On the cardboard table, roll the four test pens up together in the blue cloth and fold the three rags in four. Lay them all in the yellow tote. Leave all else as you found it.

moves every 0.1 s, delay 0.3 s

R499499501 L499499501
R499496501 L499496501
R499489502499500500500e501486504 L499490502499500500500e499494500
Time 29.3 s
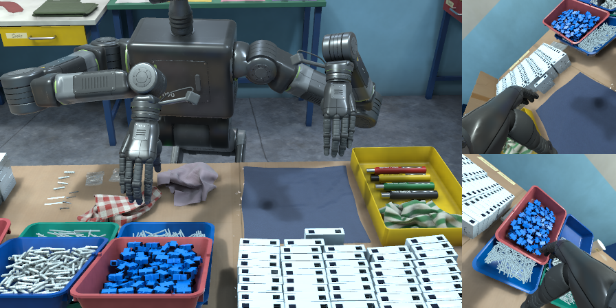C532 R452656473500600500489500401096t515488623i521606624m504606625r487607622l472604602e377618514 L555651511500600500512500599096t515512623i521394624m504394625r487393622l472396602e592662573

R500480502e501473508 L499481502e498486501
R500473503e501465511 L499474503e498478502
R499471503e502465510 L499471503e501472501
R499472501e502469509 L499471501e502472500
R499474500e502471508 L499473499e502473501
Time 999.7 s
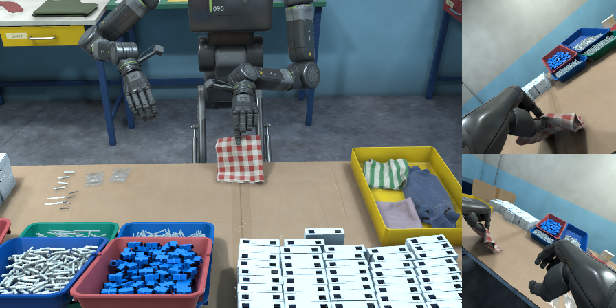C532 R440665572532590469518462409032t515523624i521570625m504571625r487571622l472573609e378646673 L502675550499587451499549587000t514463625i517448626m506455563r490457556l478458551e559667644

L502482485510499500500e493481473
L501481488509500500500e499479473
L502478490507500500500e502478474
L503477491507500500500
L503478492507500500500
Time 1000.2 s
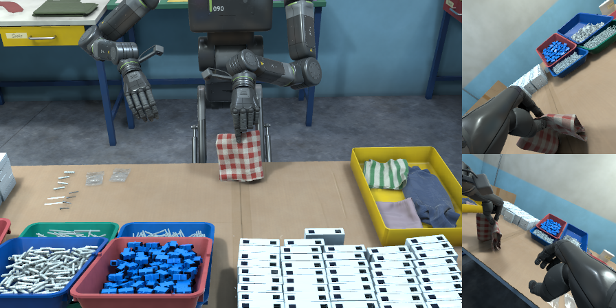C532 R440665572532590469518462409032t515523624i521570625m504571625r487571622l472573609e378646673 L502668542501595468498532595000t514463625i517448626m506455563r490457556l478458551e557657628

L503477492506500501500
L502477492506500501500
L502481494505500500500
L502490497
hold
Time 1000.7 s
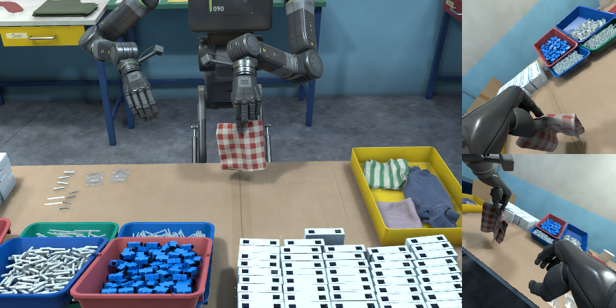C532 R440665572532590469518462409032t515523624i521570625m504571625r487571622l472573609e378646673 L503657538500598480498520598000t514463625i517448626m506455563r490457556l478458551e554648619

hold
L501499501
hold
hold
L501499501
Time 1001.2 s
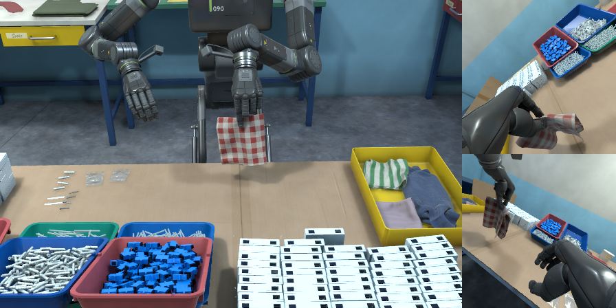C532 R440665572532590469518462409032t515523624i521570625m504571625r487571622l472573609e378646673 L503653537501599483498517599000t514463625i517448626m506455563r490457556l478458551e554646617

hold
hold
hold
L501499501
hold
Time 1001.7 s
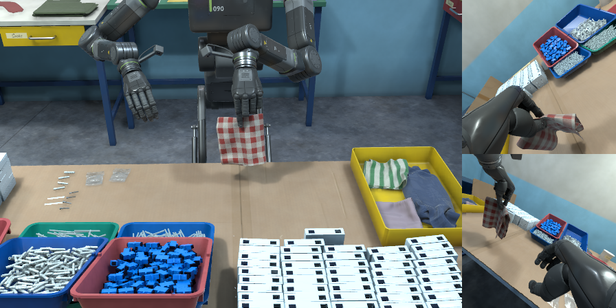C532 R440665572532590469518462409032t515523624i521570625m504571625r487571622l472573609e378646673 L503653537501599483498517599000t514463625i517448626m506455563r490457556l478458551e554646617

hold
hold
hold
hold
hold
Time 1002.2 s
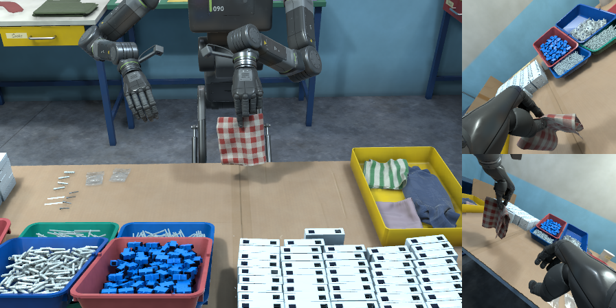C532 R440665572532590469518462409032t515523624i521570625m504571625r487571622l472573609e378646673 L503653537501599483498517599000t514463625i517448626m506455563r490457556l478458551e554646617

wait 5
B502504500
B506514501
R502499500 B512528501
L506500499500500501500 B518541502
B522550502
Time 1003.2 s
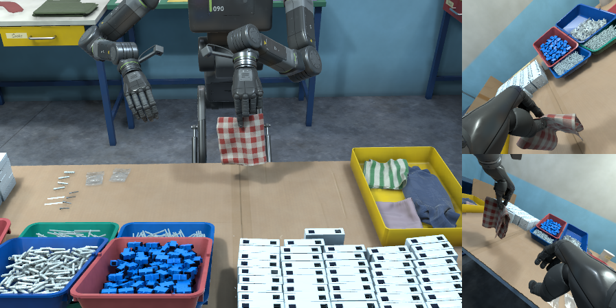C532 R441665571533589469518462409032t515523624i521570625m504571625r487571622l472573609e380646672 L504653536501599483498517599000t514463625i517448626m506455563r490457556l478458551e556646616

B525555502
B525557502
B524554502
B520547502
B516536502
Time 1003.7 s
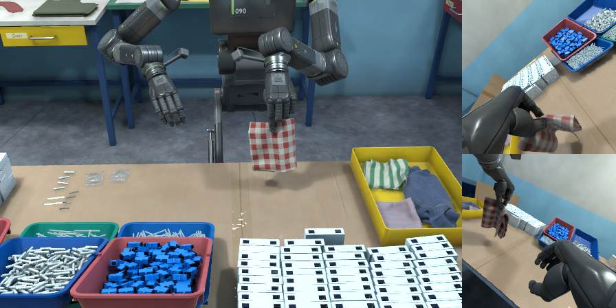C532 R469665559532590470519462409032t515523624i521570625m504571625r487571622l472573609e406646661 L533653525500599483497517599000t514463625i517448626m506455563r490457556l478458551e582646606

B511524501
hold
hold
hold
hold
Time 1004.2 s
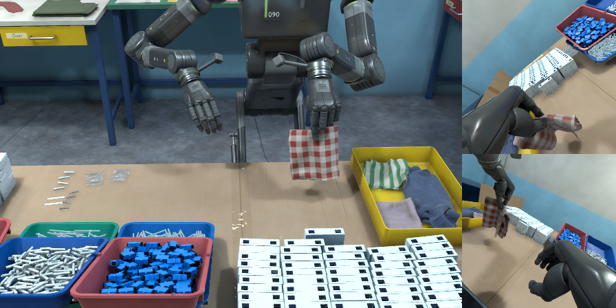C532 R487665552532590470520462409032t515523624i521570625m504571625r487571622l472573609e423645654 L551653518500599483496517599000t514463625i517448626m506455563r490457556l478458551e599646599

hold
hold
hold
hold
hold
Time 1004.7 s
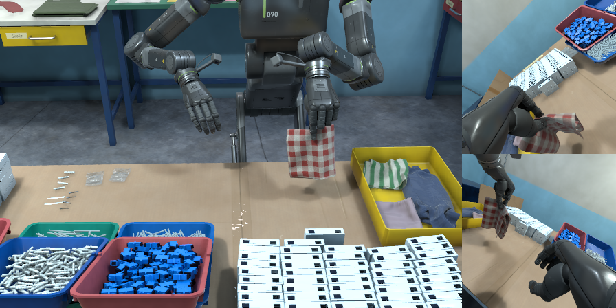C532 R485665553533590470519462409032t515523624i521570625m504571625r487571622l472573609e422646654 L549653519501599483497517598000t514463625i517448626m506455563r490457556l478458551e599646600

hold
hold
hold
L511497497e511495497
L520495494500500499500e521491494
